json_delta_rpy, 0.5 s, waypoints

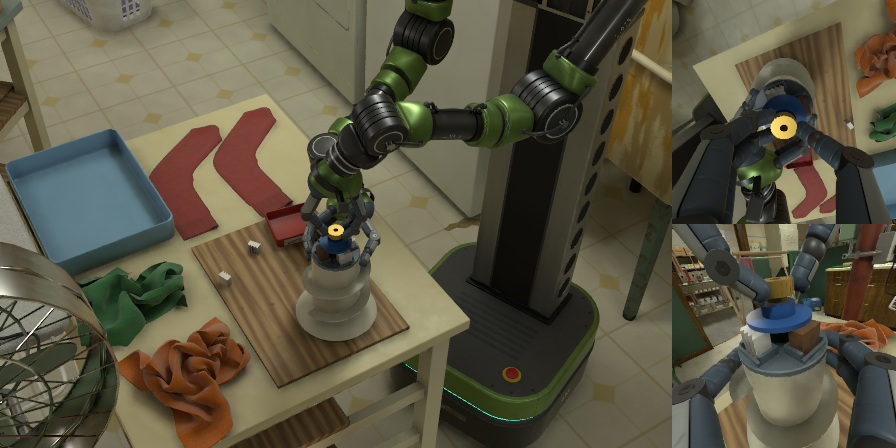R 620 -67 158, 90 41 -17, 42 -91 0, 81, tips 0 -50 145, 12 48 146, -12 49 146. L 626 -65 230, 0 0 -100, 68 -74 0, 19, tips 0 20 144, 12 -17 147, -12 -15 146. Base. Camera 1493 619 1309, -56 -44 -70, -62 79 0

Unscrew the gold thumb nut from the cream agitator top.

{"right": {"position": {"x": -0.2, "y": 0.1, "z": -4.0}, "rotation": {"roll": -0.2, "pitch": 0.6, "yaw": 0.1}, "grip": 0.52, "thumb": {"thumb_x": 0.0, "thumb_y": 30.9, "thumb_z": -4.0}, "index": {"index_x": 0.0, "index_y": -24.1, "index_z": -2.1}, "middle": {"middle_x": 0.0, "middle_y": -25.1, "middle_z": -2.1}}, "left": {"rotation": {"roll": 0.0, "pitch": 0.2, "yaw": -19.2}, "grip": 0.03, "thumb": {"thumb_x": 0.0, "thumb_y": -1.9, "thumb_z": 0.0}, "index": {"index_x": 0.0, "index_y": 2.1, "index_z": 0.0}, "middle": {"middle_x": 0.0, "middle_y": 1.3, "middle_z": -0.2}}, "base": {"forward": -0.1, "left": -0.1, "turn_left": 0.0}}
